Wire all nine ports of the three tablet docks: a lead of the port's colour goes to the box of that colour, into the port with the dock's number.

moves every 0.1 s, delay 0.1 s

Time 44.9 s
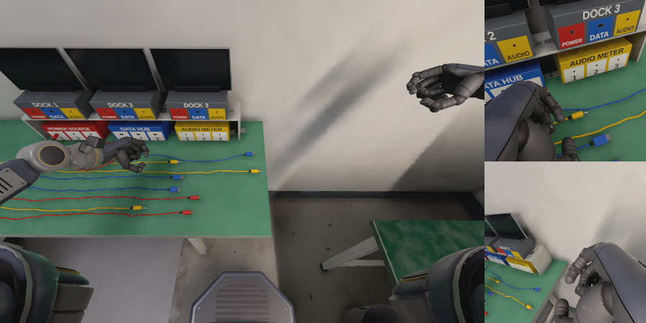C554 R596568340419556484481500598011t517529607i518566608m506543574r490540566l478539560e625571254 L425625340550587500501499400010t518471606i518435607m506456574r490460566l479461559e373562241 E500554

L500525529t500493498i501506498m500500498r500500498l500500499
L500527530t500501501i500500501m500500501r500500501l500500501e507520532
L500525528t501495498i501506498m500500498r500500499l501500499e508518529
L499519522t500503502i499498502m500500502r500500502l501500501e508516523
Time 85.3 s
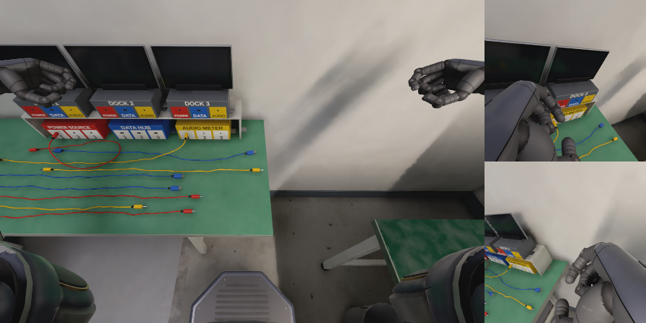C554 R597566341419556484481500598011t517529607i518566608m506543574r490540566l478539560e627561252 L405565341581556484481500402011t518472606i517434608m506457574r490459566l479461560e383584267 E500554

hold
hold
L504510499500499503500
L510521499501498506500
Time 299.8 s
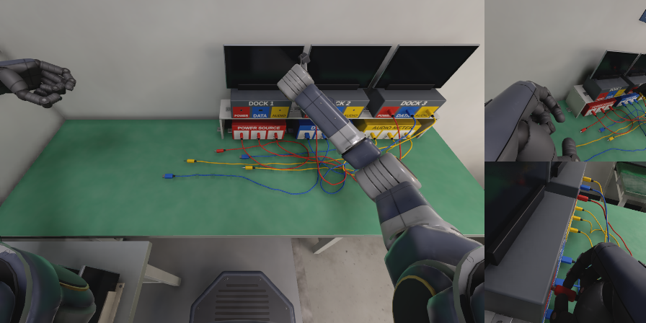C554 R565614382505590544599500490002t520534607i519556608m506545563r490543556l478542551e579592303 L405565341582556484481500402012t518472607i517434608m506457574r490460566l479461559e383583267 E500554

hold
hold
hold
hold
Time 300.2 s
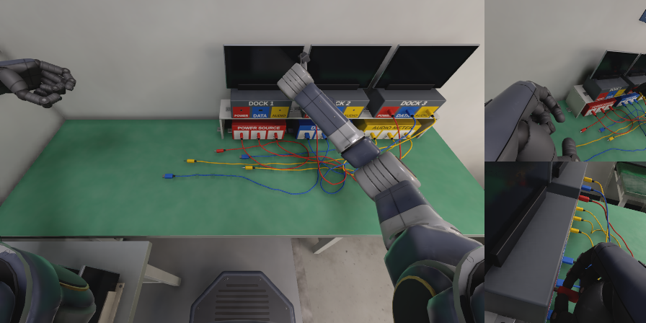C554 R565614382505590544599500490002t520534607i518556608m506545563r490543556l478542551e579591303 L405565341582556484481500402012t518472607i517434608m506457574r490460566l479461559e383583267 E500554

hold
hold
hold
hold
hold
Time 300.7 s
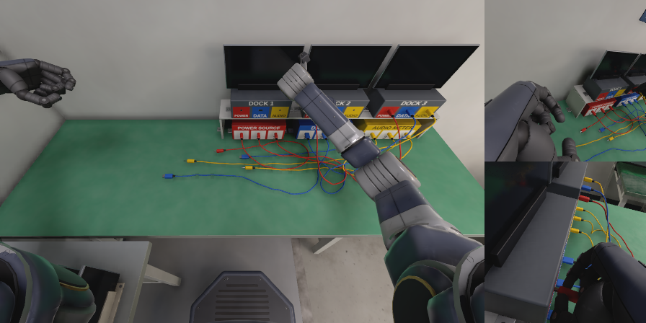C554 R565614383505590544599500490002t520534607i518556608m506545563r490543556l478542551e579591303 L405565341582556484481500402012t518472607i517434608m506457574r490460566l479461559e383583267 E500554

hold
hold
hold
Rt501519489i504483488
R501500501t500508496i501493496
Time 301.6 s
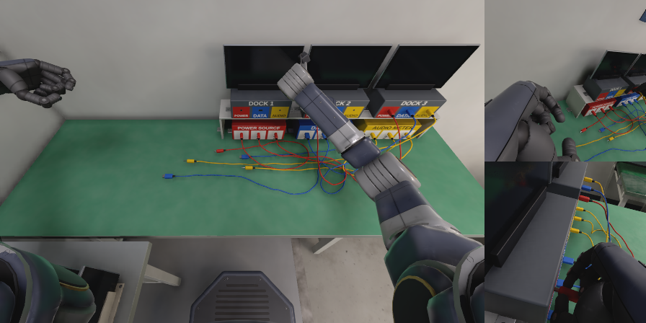C554 R565614382505590544599500490003t520534607i518557608m506545563r490543556l478542551e579591303 L405565341582556484481500402012t518472607i517434608m506457574r490460566l479461559e383583267 E500554

R501501490500496500500t500499500
R502501485500495500500e512506491
R503502485500494500500t499502499i500502500m500499504r500498502l500499501
R503502487500495501500t498501499m500498507r500498506l501498505
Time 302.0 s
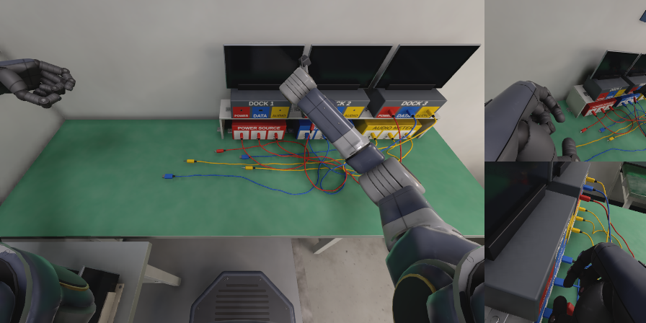C554 R565614379503590544600500495007t521531607i518560608m506545563r490543556l478542551e582593300 L405565341582556484481500402012t518472607i517434608m506457574r490460566l479461559e383583267 E500554

R502502492500497501500m500498508r500499505l500498504
Rt498501500m500500506r500500503l501498504
Rm500500504r500500502l501499504
R500499499r500500502l501499504
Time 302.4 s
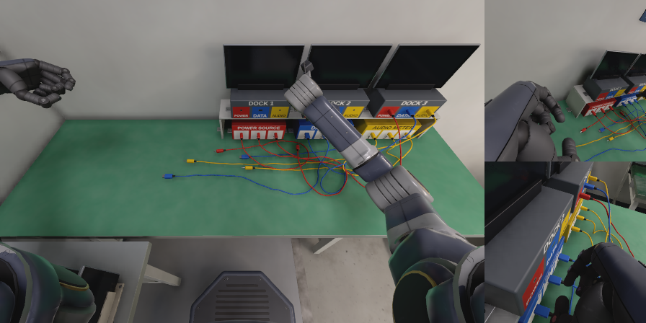C554 R565615375500590544600500500005t519532606i518562608m506543571r490541561l478540555e585596297 L405565341582556484481500402012t518472607i517434608m506457574r490460566l479461559e383583267 E500554

R500499498t499498500i499501500m500500502r500500502l500500503
R501499494t500498500r500500502
R501499488r500500502
R501496485r500500502
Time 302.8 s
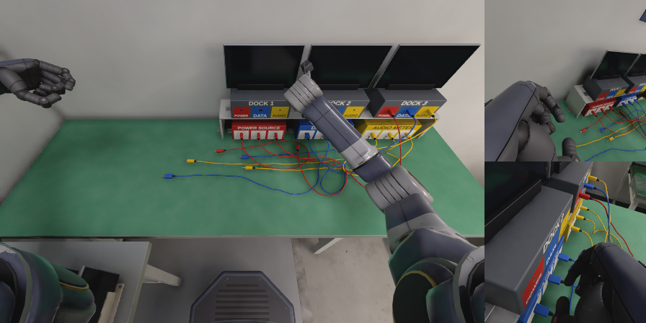C554 R565615374500590544600500500007t517531607i518563608m506543574r490541564l478539559e585596296 L405565341582556484481500402012t518472607i517434608m506457574r490460566l479461559e383583267 E500554

R502493484
R501490483
R497486486501499500500e521472505
R500487485500500500500e535444510
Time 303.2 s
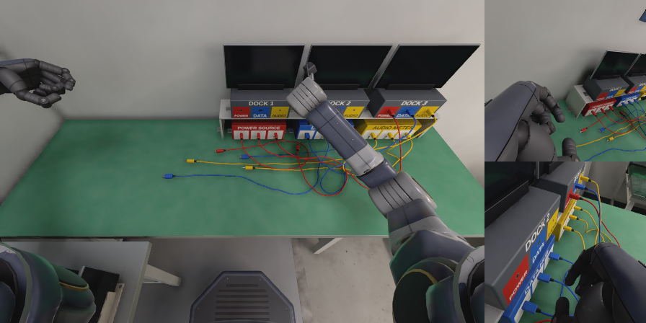C554 R565612368500590544600500500007t518531607i518563608m506543574r490541565l478539559e587598294 L405565341582556484481500402012t518472607i517434608m506457574r490460566l479461559e383583267 E500554

R504492481499503500500e529450506
R496505475500505500500e514464505
R485519473501507500500e503471509
R481533482501509500500e489491512
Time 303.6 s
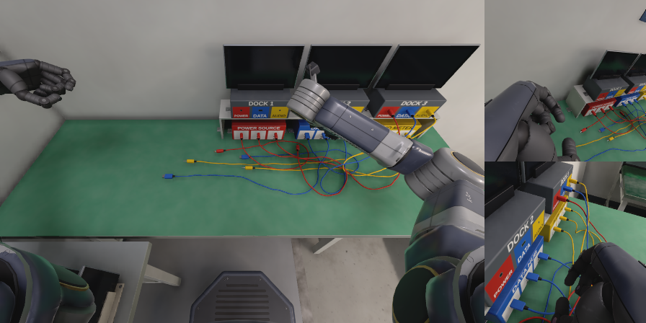C554 R563610360501589545600500497007t518531607i518563608m506543574r490541565l478539559e598579297 L405566341581556484481500402012t518472607i517434608m506457574r490460566l479461559e383584267 E500554

R480544495501508500500e478514511
R484547507500506500500e476522508
R491543515500503500500e479519506
R496533516501501501500e485513504
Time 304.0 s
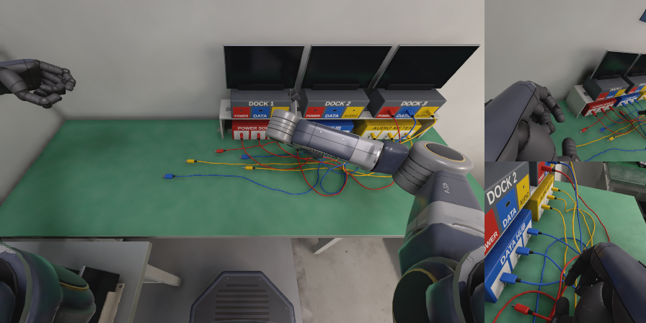C554 R556628357507588546599499485007t518531607i518563608m506543574r490541565l478539559e592581301 L405566341582556484481500402012t518472607i517434608m506457574r490460566l479461559e383584267 E500554

R499523512e490508502
R500511506500500500500
hold
hold
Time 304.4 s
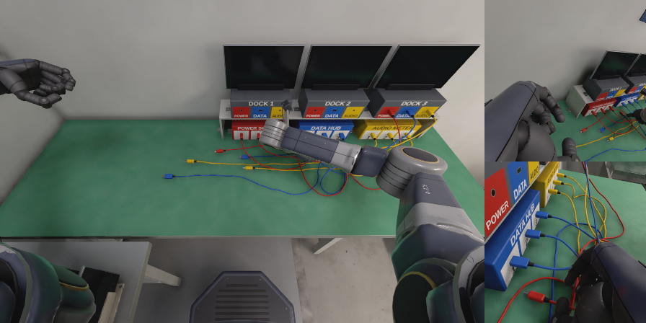C554 R554639363508588546599500484007t518531607i518563608m506543574r490541565l478539559e586585302 L405566341581556484481500402012t518472607i517434608m506457574r490460566l479461559e383584267 E500554

R501499499
R502500500
R503506505500499501500
R504513511500497501500
R504518515500495500500
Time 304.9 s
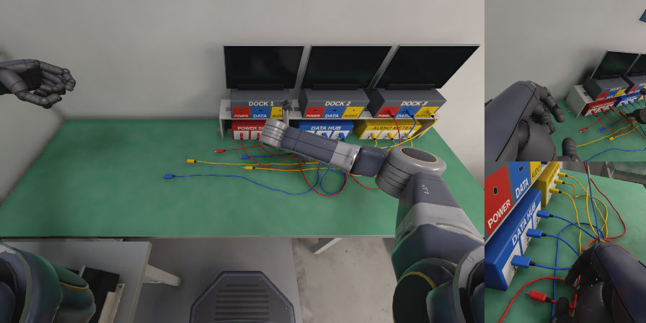C554 R555640364507588546599500485007t518531607i518563608m506543574r490541565l478539559e586585302 L405566341582556484481500402012t518472607i517434608m506457574r490460566l479461559e383584267 E500554

R504520516501495500500
R503517511
R502512506500499500500
R501506502
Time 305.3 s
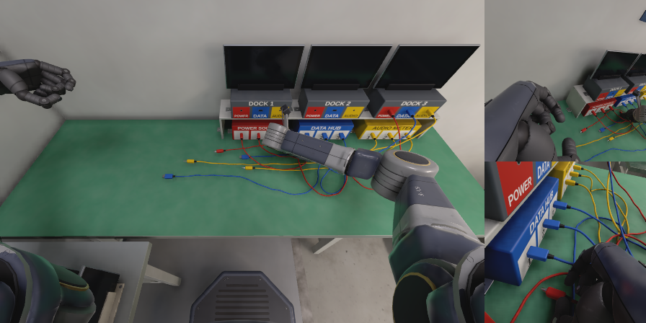C554 R556648370504588547600500490007t518531607i518563608m506543574r490541565l478539559e585588302 L405566341581556484481500402012t518472607i517434608m506457574r490460566l479461559e383584267 E500554

Rr500500501
Ri500500499
Rr500499501
Rt500504500i501496500
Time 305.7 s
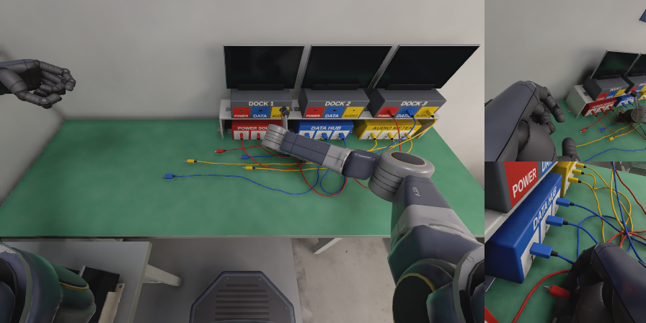C554 R556650371504588547600500491007t518531607i518563608m506543574r490541566l478539559e584588302 L405566341582556484481500402012t518472607i517434608m506457574r490460566l479461559e383584267 E500554

Rt500505500
Ri501495500
R501500500i500495500
Rt500498499i500499499r500501499
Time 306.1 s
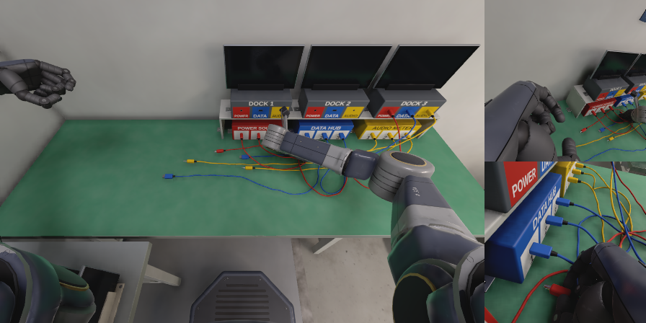C554 R556650371504588547600500491002t518534607i519560608m506543574r490540567l478539559e584588302 L405566341582556484481500402012t518472607i517434608m506457574r490460566l479461559e383584267 E500554

Rt500501498i500497498m500500498r500501498l501500499
Rm500500497r500500497l501500498
R498500499m500500497r500500497l501500497e497497503
R496500499m500500497r500500497
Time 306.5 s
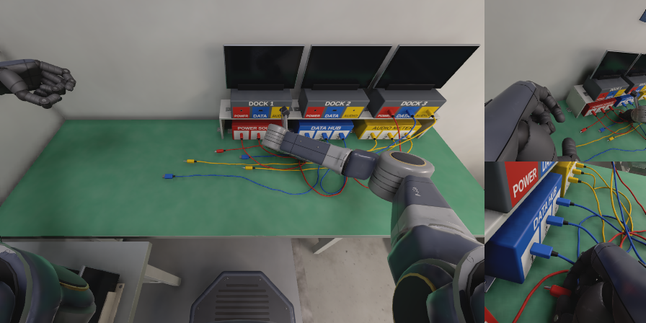C554 R556650371504588547600500491002t518534606i518558607m506543572r490540565l479539558e584588302 L405566341582556484481500402012t518472607i517434608m506457574r490460566l479461559e383584267 E500554

R494500500m500500497l500501498
R494500500r500501498
hold
hold
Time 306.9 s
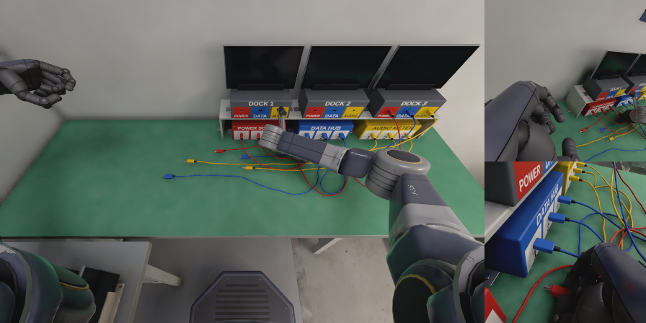C554 R553650372504588547600500491002t518534606i518558607m506543569r490541562l479540556e582588303 L405566341582556484481500402012t518472607i517434608m506457574r490460566l479461559e383584267 E500554

hold
Ri500498500
Rt500501500i500501500m500500502r500500501l500500501
Rt500499500i500503500m500499503r500499503l500500502
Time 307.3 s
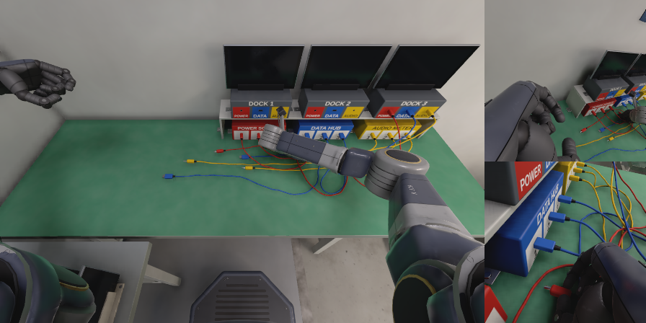C554 R553650372504588547600500491002t518534606i518558607m506543569r490541561l479540555e582588303 L405566341582556484481500402012t518472607i517434608m506457574r490460566l479461559e383584267 E500554

Ri500503500m500499504r500499505l500500503
Rt500499500i499503500m500500502r500499503l500500502
Rm500501503r500500502l500500502
Rm500501502
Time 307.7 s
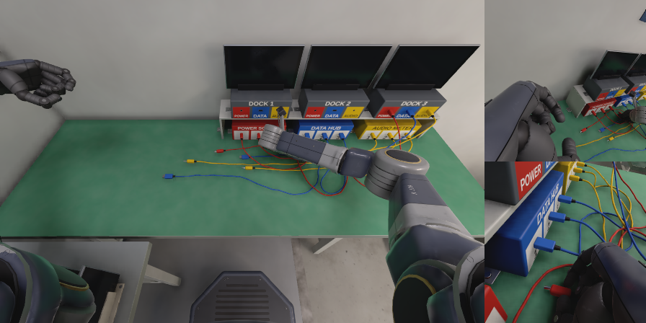C554 R553650372504588547600500491004t517533606i518561607m506542572r490540565l479540558e582588303 L405566341582556484481500402012t518472607i517434608m506457574r490460566l479461559e383584267 E500554

R501500499l500499501
R500501499i500499500
R500502499
R501502499
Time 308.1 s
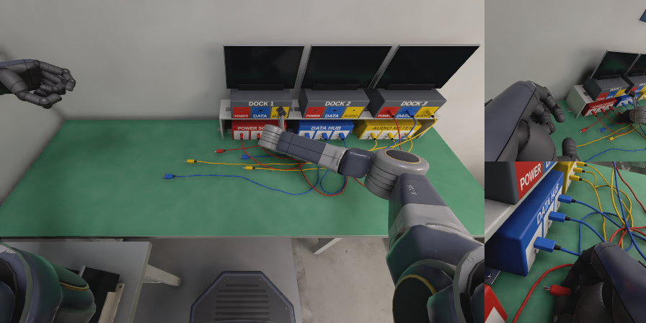C554 R553650372504588547600500491005t517533606i518562608m506543574r490540566l478539559e582588303 L405566341582556484481500402012t518472607i517434608m506457574r490460566l479461559e383584267 E500554

hold
hold
hold
hold
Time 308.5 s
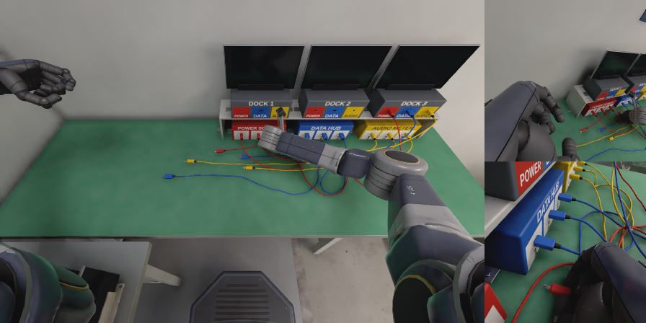C554 R553651371504588547600500491005t517533606i518562608m506543574r490540566l478539559e581588303 L405566341582556484481500402012t518472607i517434608m506457574r490460566l479461559e383584267 E500554

Rr499500500
Rt500504500i501495500
hold
Rt500504500i500495500
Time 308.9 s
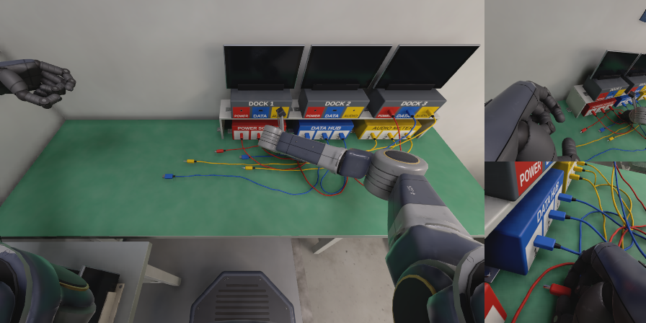C554 R553651371504588547600500491004t518533606i518561608m506543574r490540566l478539559e581588303 L405566341582556484481500402012t518472607i517434608m506457574r490460566l479461559e383584267 E500554

Rt500501499i500498499
Rt501506496i501493496m500500497r501501498l501500498
Rt501511493i502489493r501500497
Rt501512494i502488493m500500497l501501497
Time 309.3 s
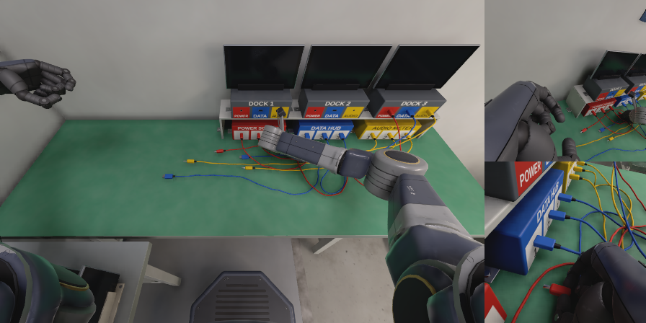C554 R553651371504588547600500491001t517535606i518558608m507543574r490540566l478539559e582588303 L405566341582556484481500402012t518472607i517434608m506457574r490460566l479461559e383584267 E500554

Rm500500497r500500497
Rm500500497r500500497l501500498
Rm500500497r500500497l500500498
Rt502512493m500500497r500500497l500500498
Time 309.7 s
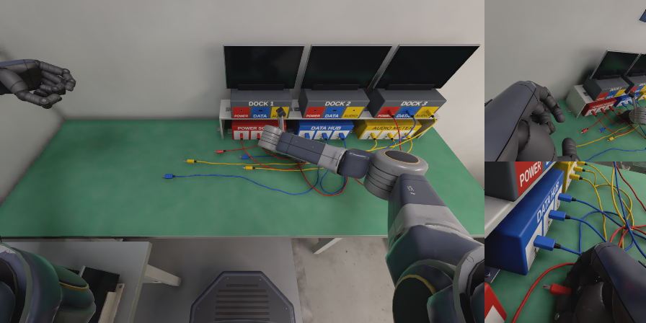C554 R553651371504588547600500491001t517535606i518558608m507544569r490540562l479540556e582588303 L405566341582556484481500402012t518472607i517434608m506457574r490460566l479461559e383584267 E500554

hold
Rm500500497r500501497l500501498
hold
R501492499
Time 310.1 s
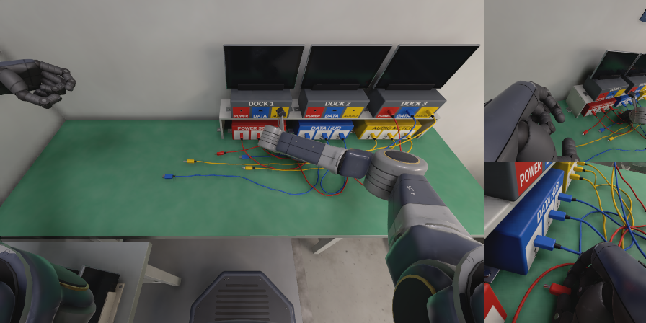C554 R553651371504588547600500491001t518535606i518558608m507544566r491540559l479540554e582588303 L405566341582556484481500402012t518472607i517434608m506457574r490460566l479461559e383584267 E500554

R501481498m500501498r499501498l500501498
R502470491e511488501
R504463482e517486498
R507461472m500501499r500502499e521487494
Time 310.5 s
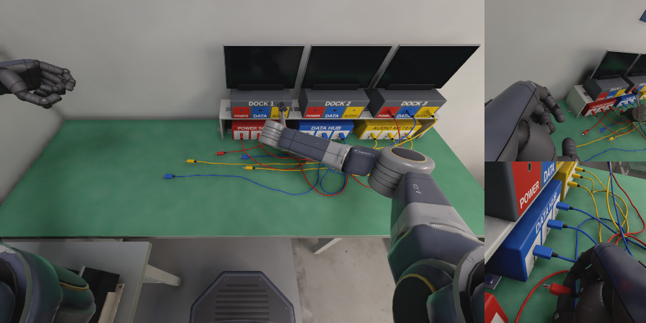C554 R553643370504588547600500491001t518535606i518558608m507544563r490542556l478541551e584585303 L405566341582556484481500402012t518472607i517434608m506457574r490460566l479461559e383583266 E500554

R508461466e523488491
R512460471e522485492
R518458484500500500500
R521463504
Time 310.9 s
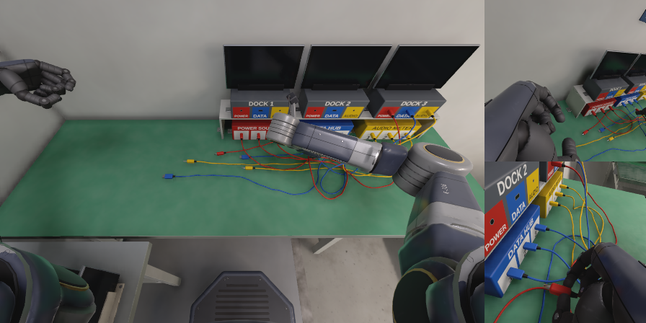C554 R557626358504588547600500491002t518535606i518558608m507545562r490543556l478542551e594579300 L405566341582556484481500402012t518472607i517434608m506457574r490460566l479461559e383584267 E500554

R520472522500499500500
R515483531e498484506
R508493533e492489509
R502499529e488494510
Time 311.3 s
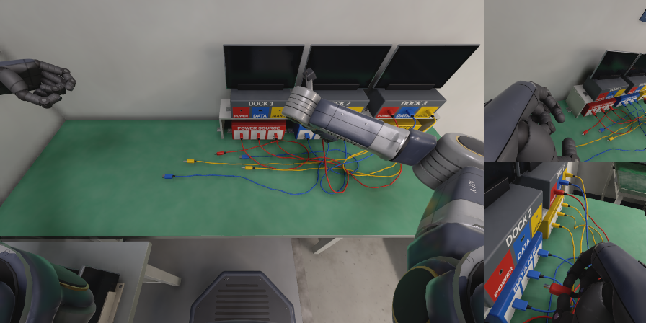C554 R564614365504588547600500492002t518535606i518558608m507545562r490543556l478542551e598572299 L405566341581556484481500402012t518472607i517434608m506457574r490460566l479461559e383583267 E500554

R500501523
R501500514
hold
hold
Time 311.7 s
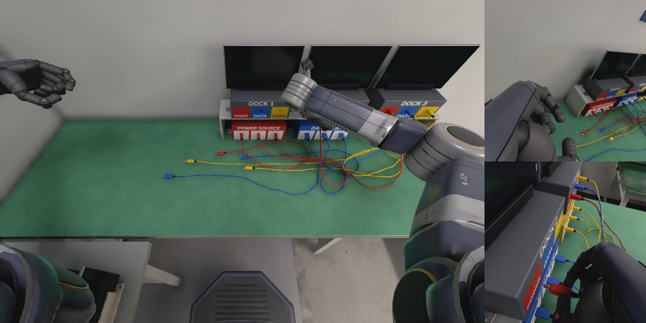C554 R565614375504588547600500492002t518535606i518558608m507545562r490543556l478542551e594570303 L405566341582556484481500402012t518472607i517434608m506457574r490460566l479461559e383584266 E500554

hold
hold
R500500499
hold
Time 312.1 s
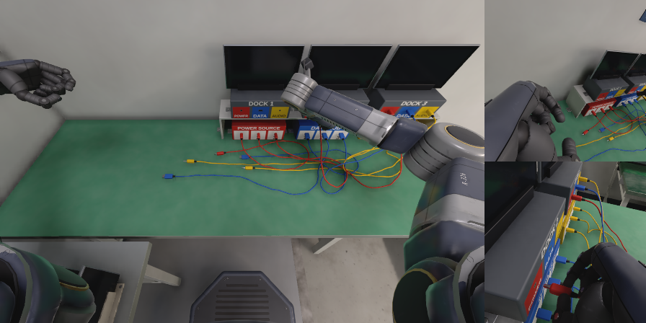C554 R565614376504588547600500492002t518535606i518558608m507545562r490543556l478542551e594570303 L405566341581556484481500402012t518472607i517434608m506457574r490460566l479461559e383584267 E500554

R500500498
hold
hold
R501501502500498500500
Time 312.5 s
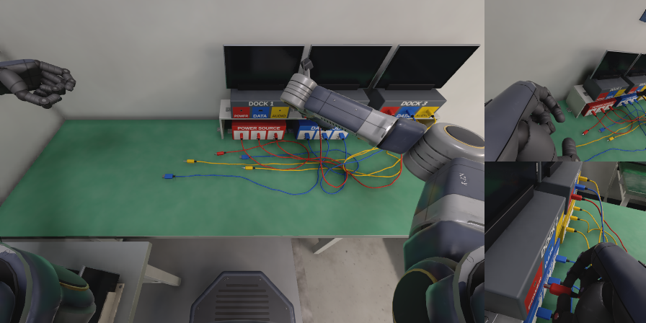C554 R565614375504588547600500492002t518535606i518558608m507545562r490543556l478542551e594570303 L405566341582556484481500402012t518472607i517434608m506457574r490460566l479461559e383584267 E500554

R501501505501497500500
R502501506
R501500505
R501499504
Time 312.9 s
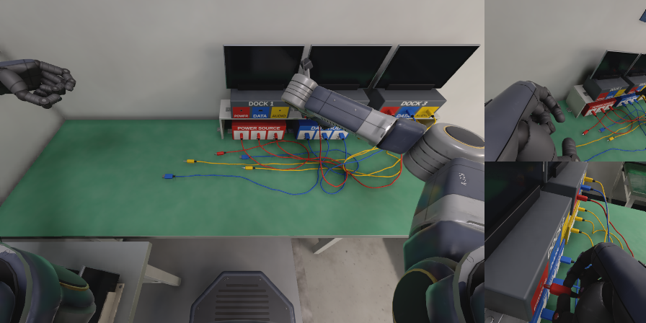C554 R565615378503588548600500495002t518535606i518558608m507545562r490543556l478542551e594570303 L405566341581556484481500402012t518472607i517434608m506457574r490460566l479461559e383584267 E500554

R501499504
hold
hold
hold
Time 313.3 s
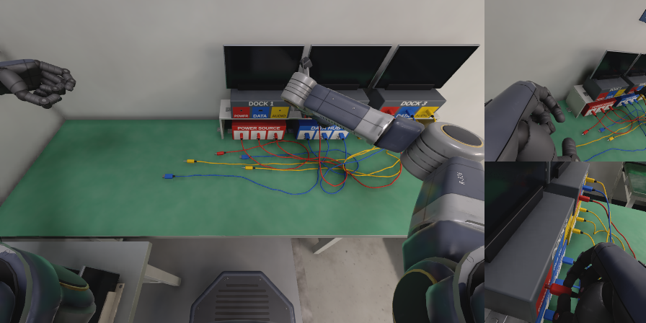C554 R565614379503588548600500495001t518535606i518558608m507545562r490543556l478542551e593570304 L405566341582556484481500402012t518472607i517434608m506457574r490460566l479461559e383584267 E500554

hold
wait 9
Rt503518490i504483489m500500501r500500501
R500499502t503522487i504479486
R500499504t503522486i505479485
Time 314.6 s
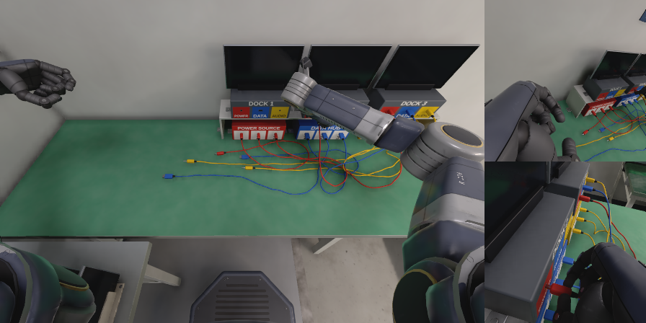C554 R565615379503588548600500495001t518535606i518558608m507545563r490543556l478542551e593570304 L405566341582556484481500402012t518472607i517434608m506457574r490460566l479461559e383584267 E500554

R500499505
R500499505i505478484m500500499r500500499
R500499506
R500499507
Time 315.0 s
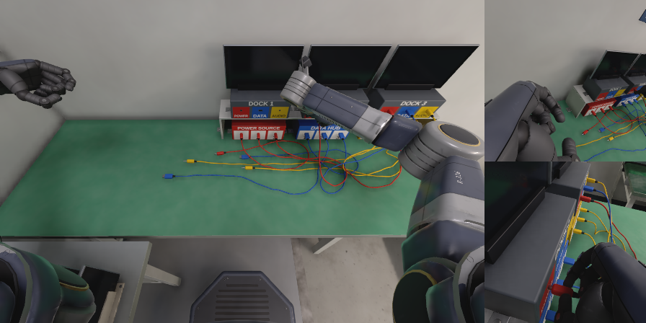C554 R565614381503588548600500494001t516536606i518559608m507545563r490543556l478542551e592570305 L405566341581556484481500402012t518472607i517434608m506457574r490460566l479461559e383584267 E500554

R499499508
R499499506
hold
hold
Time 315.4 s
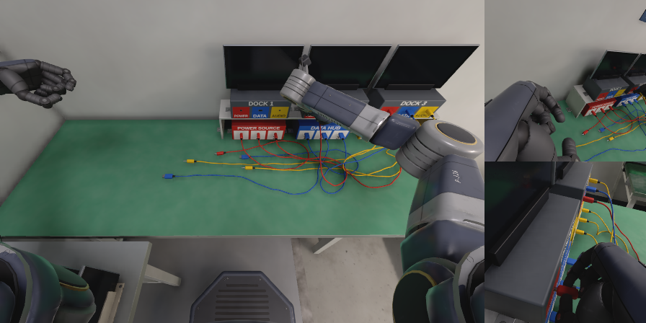C554 R565615383503588548600500494001t515536606i518559609m507545562r490543556l478542551e590570305 L405566341581556484481500402012t518472607i517434608m506457574r490460566l479461559e383584267 E500554

hold
R500499502t505516490i504482488
R500499501t502506497i501493497
R500500500t500499500i500501500
Rt500498500i500502500
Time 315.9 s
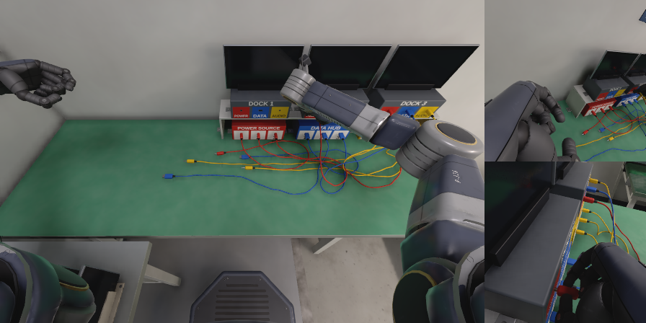C554 R565614383503588548600500494001t515536606i518559609m507545562r490543556l478542551e591570305 L405566341581556484481500402012t518472607i517434608m506457574r490460566l479461559e383584267 E500554

R501500498500499500500t500497501i500503500
R501500495e503497499
R502501490500498500500t500499500
R502501486500497500500t501500500m500499505r500498504l500499504
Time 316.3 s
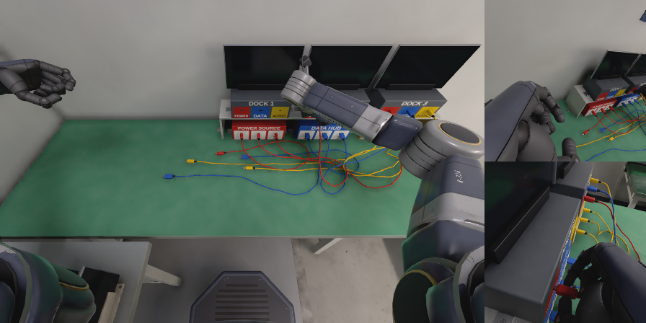C554 R565615381502588548600500496005t515533606i518562609m507545562r490543556l478542551e592570304 L405566341582556484481500402012t518472607i517434608m506457574r490460566l479461559e383583266 E500554

R502502485500497500500t502500500i500500499m500498507l500499503
R501502487500497500500t502499500m500498507r500498507l501498506
R501501492m500500506l500500503
Rm500500505r500499504l500500503
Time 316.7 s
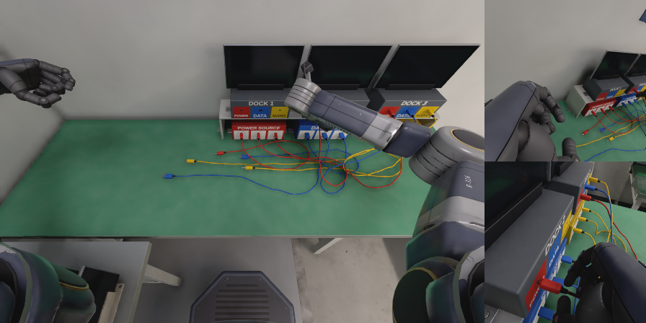C554 R565615376500588548600500500004t517533606i518562608m507543570r490541562l479540556e596571301 L405565341582556484481500402012t518472607i517434608m506457574r490460566l479461559e383583267 E500554

Rl500500502
Rr500500502
Rt500504500i500496500r500500502l501499502
R501499499t500505500i500495500
R501498499i500495500
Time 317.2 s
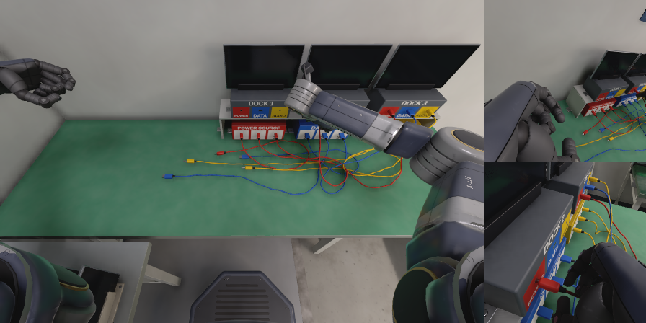C554 R565615376500588548600500500004t517533606i518561608m507543574r490540565l479539558e596571301 L405565341582556484481500402012t518472607i517434608m506457574r490460566l479461559e383583267 E500554

Ri501495500
Ri501495500
R501500500i500497499
R501500501500501501500t501501498i501496497
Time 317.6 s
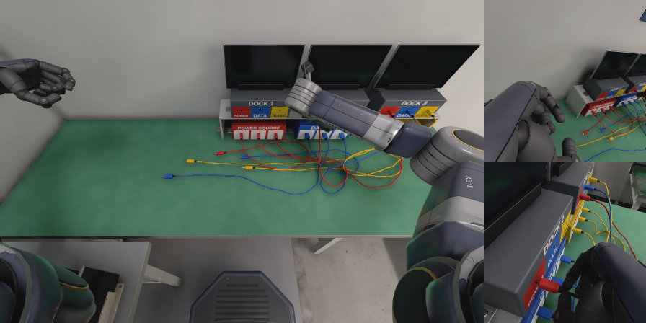C554 R565615376500588548600500500000t517537606i519555609m507543574r490540566l479539559e596571301 L405565341582556484481500402012t518472607i517434608m506457574r490460566l479461559e383583267 E500554

R500499503500502502500t502508495i502490494m500500498r500500498l500500498
R499499504500503502500t502514492i503486491m500500497r500500497
R499500505500503501500t503515492i503486491m500500497l501500497
R498500507501502502500i502486491m500500497r500500497
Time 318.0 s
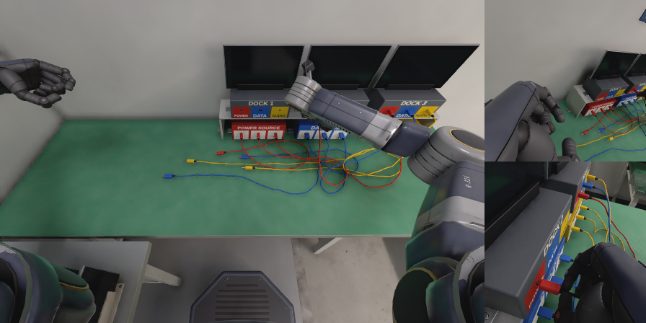C554 R565615377500588547600502497000t517537605i520553607m507543572r490540564l479539558e595571302 L405565341581556484481500402012t518472607i517434608m506457574r490460566l479461559e383583267 E500554

R498500508501502502500m500500497r500500497l501501497
R499499510501502502500m500500497
R499499508500502501500m500500497r500500497l500500498
R499499508501501501500m500500497l500500498
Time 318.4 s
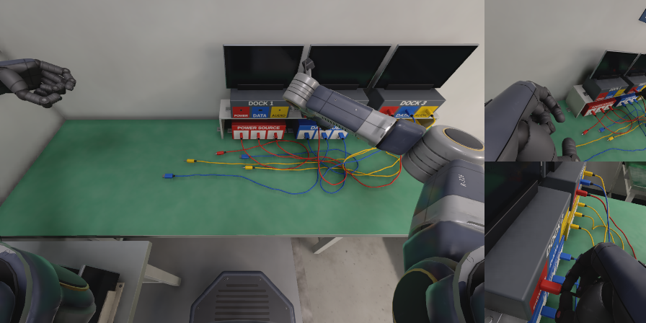C554 R565615378500588547600504493000t516538605i519553607m507543568r491540561l480540555e593572303 L405565341581556484481500402012t518472607i517434608m506457574r490460566l479461559e383583268 E500554

Rm500500497r500500497l500500498
hold
Rm500501498r499501498l500501499
hold
hold
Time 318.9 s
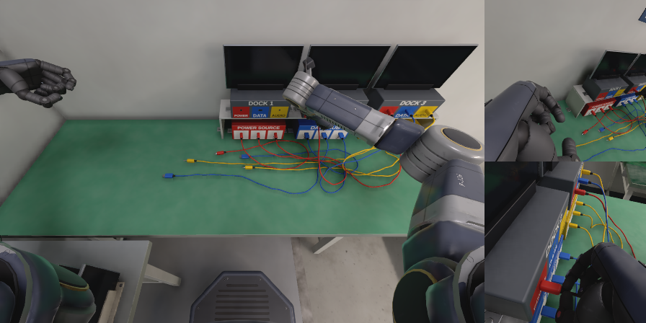C554 R565615379500588548600505491000t516538605i519553607m507544564r490540557l479540552e593572304 L405565342581556484481500402012t518472607i517434608m506457574r490460566l479461559e383583268 E500554

R499499503t503513493i503486492m500501499r500501499l500501499
R499499497t503508496i502492495m500500502r500500501l500500501e503496499
R499496491t502498501i500503499m500500506r500499504l501498503
R498492485t501491502i498511500m499499507r500499507l500499505
